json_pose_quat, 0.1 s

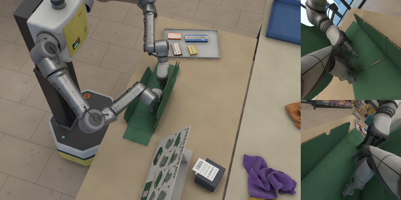R 555 -15 12, 5 -1 -100, 0 100 -1, 77, tips 9 -12 132, 16 115 133, 6 47 80, -10 44 71. L 570 113 46, 28 4 -96, -15 99 -1, 0, tips 18 -37 121, 21 -51 121, 7 -48 68, -11 -47 60. Base. Camera 905 -1062 1713, -19 52 -83, 94 35 1
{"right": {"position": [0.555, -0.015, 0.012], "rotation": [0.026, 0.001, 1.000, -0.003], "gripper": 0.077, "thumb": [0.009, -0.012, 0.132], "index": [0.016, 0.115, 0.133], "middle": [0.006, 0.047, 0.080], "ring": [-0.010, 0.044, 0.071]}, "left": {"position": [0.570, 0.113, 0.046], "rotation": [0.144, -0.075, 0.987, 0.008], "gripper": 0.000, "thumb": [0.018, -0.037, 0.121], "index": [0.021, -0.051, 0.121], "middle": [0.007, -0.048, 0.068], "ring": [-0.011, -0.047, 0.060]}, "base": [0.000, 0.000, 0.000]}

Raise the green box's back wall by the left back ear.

{"right": {"position": [0.552, -0.017, -0.006], "rotation": [0.018, 0.003, 1.000, -0.008], "gripper": 0.062, "thumb": [0.010, -0.006, 0.133], "index": [0.017, 0.112, 0.134]}, "left": {"position": [0.572, 0.114, 0.034], "rotation": [0.140, -0.076, 0.987, 0.010], "thumb": [0.020, -0.061, 0.111], "index": [0.025, -0.030, 0.104], "middle": [0.007, -0.048, 0.069], "ring": [-0.011, -0.046, 0.060]}}
